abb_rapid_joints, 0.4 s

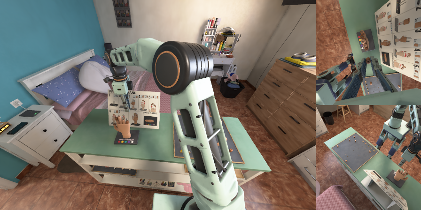R joints -28 32 18 74 -10 76 -48, 462 356 1124, -1 0 -100, 100 8 -1, 16. Torso joints 397. Base. Camera 5 142 1543, 76 6 -65, 8 -100 0
MoveAbsJ [-27.9,32.0,18.3,74.1,-9.8,75.8,-48.4], vmax, fine, tool0;
g_MoveTo 16.2;
Set_torso [397.2];
Set_base [0.0,0.0,0.0];

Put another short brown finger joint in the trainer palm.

MoveAbsJ [-32.3,36.1,18.5,68.5,-10.9,77.2,-44.6], vmax, fine, tool0;
g_MoveTo 10.6;
Set_base [0.0,-0.1,0.0];
